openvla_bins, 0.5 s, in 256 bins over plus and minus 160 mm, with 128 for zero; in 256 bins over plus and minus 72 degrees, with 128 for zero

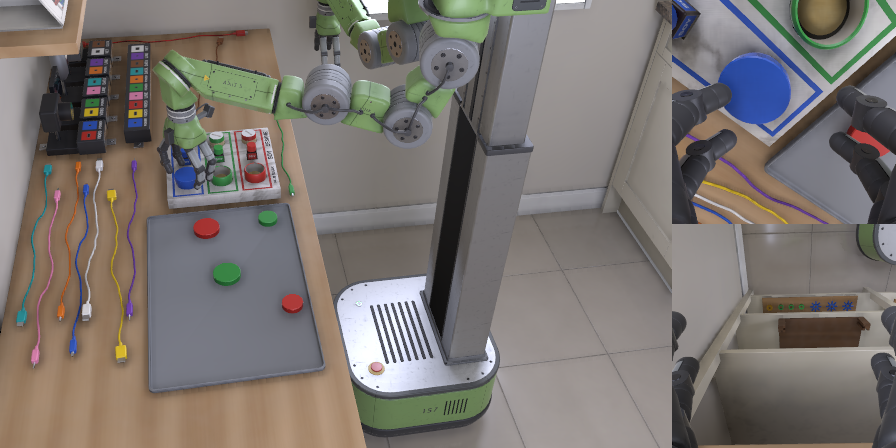R -27 -489 2312, -3 75 66, 17 65 -74, 126, tips 18 -74 147, 18 74 147, -18 74 147, -18 -74 147. L -328 -116 1749, -2 75 66, 79 42 -44, 70, tips 19 43 146, 18 -43 147, -18 -43 146, -18 43 146. Base. Camera 1157, 3 -75 -66

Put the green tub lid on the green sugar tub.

128 128 128 128 128 128 255 128 128 128 128 128 128 128 128 128 128 128 128 162 176 67 128 121 122 142 128 128 128 128 128 128 128 128 128 128 128 128 128 128 128
